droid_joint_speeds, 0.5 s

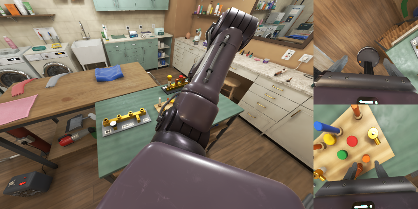R joints 23 129 -97 92 -21 34 -31, 44 -700 73, 0 0 -100, -97 -26 0, 53. L joints 144 20 -123 96 -75 49 158, 469 99 334, 0 0 -100, 0 -100 0, 110. Torso joints 739. Base. Head -70 44. Camera 80 -81 614, 24 -68 -69, -94 -34 0

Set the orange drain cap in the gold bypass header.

[0.02, -0.08, -0.06, -0.05, 0.04, -0.03, -0.01, 0.52, 0.00, 0.00, 0.00, 0.00, 0.00, 0.00, 0.00, 0.00, 0.000, 0.000, 0.000, 0.000, 0.00, 0.00]
